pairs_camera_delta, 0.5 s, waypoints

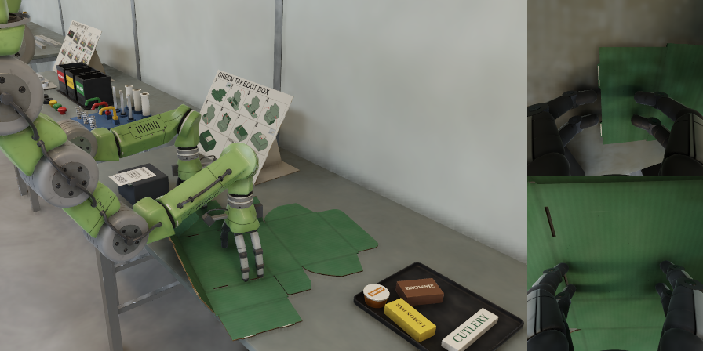R -53 197 1246, 0 90 43, -39 -40 83, 126, tips 19 -73 145, 18 72 146, -18 71 146, -18 -71 147. L -203 93 1492, 5 96 29, 39 25 -89, 46, tips 18 31 130, 18 -31 130, -18 -30 131, -18 31 131. Base. Camera 1522, 1 -91 -42

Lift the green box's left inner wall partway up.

R: position x=-3 y=+19 z=+5 rotation rx=-0.7 ry=-0.7 rz=+0.3 grip=-12 thumb thumb_x=-1 thumb_y=+4 thumb_z=+2 index index_x=+0 index_y=-2 index_z=+1 middle middle_x=+0 middle_y=-1 middle_z=+1 ring ring_x=+0 ring_y=+2 ring_z=+0 | L: position x=+7 y=+6 z=-11 rotation rx=-0.6 ry=+0.4 rz=+0.0 grip=+1 index index_x=+0 index_y=-1 index_z=+1 middle middle_x=+0 middle_y=-1 middle_z=+0 ring ring_x=+0 ring_y=+0 ring_z=+0 | base forward=+0 left=+0 turn_left=+0.0
